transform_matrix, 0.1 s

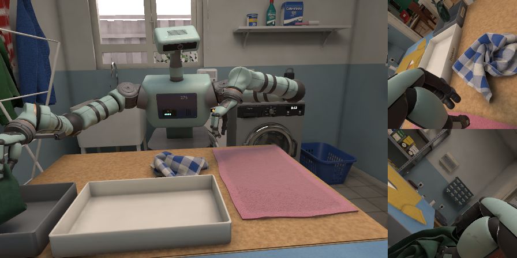R 808 -339 949, 59 2 -80, 80 2 59, 3, tips 11 19 104, 17 34 102, 5 35 104. L 496 162 942, 0 0 -100, -75 67 0, 20, tips 13 -23 104, 18 -56 105, 4 -56 105. Base. Camera 1268 70 1161, -97 1 -25, 1 100 -2
right matrix: -0.028 0.804 0.593 0.808 1.000 0.022 0.017 -0.339 0.001 0.594 -0.805 0.949; gripper: 0.003; thumb: 0.011 0.019 0.104; index: 0.017 0.034 0.102; middle: 0.005 0.035 0.104
left matrix: -0.667 -0.745 0.004 0.496 -0.745 0.667 0.002 0.162 -0.004 -0.001 -1.000 0.942; gripper: 0.020; thumb: 0.013 -0.023 0.104; index: 0.018 -0.056 0.105; middle: 0.004 -0.056 0.105
base: 0.000 0.000 0.000

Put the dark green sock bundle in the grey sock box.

right matrix: -0.027 0.797 0.604 0.825 1.000 0.021 0.018 -0.341 0.002 0.604 -0.797 0.927; gripper: 0.000; thumb: 0.014 0.033 0.101; index: 0.016 0.027 0.098; middle: 0.004 0.033 0.102
left matrix: -0.667 -0.745 0.004 0.496 -0.745 0.667 0.002 0.162 -0.004 -0.002 -1.000 0.942; gripper: 0.021; thumb: 0.012 -0.023 0.105; middle: 0.003 -0.057 0.105
